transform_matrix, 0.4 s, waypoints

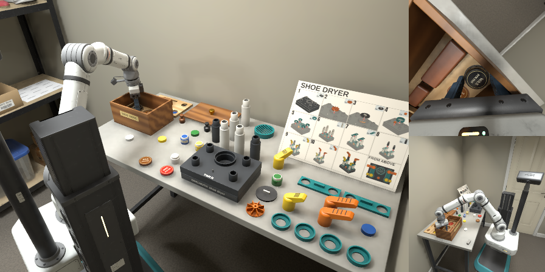R 400 -477 47, 0 -1 -100, 89 -46 0, 60. Base. Camera -858 154 752, 64 -54 -55, -67 -74 -4
matrix: 0.459 0.888 0.002 0.400 0.888 -0.459 -0.007 -0.477 -0.005 0.005 -1.000 0.047; gripper: 0.060
base: 0.000 0.000 0.000

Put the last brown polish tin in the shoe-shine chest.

matrix: 0.459 0.888 0.004 0.400 0.888 -0.459 -0.008 -0.477 -0.006 0.007 -1.000 0.055; gripper: 0.056
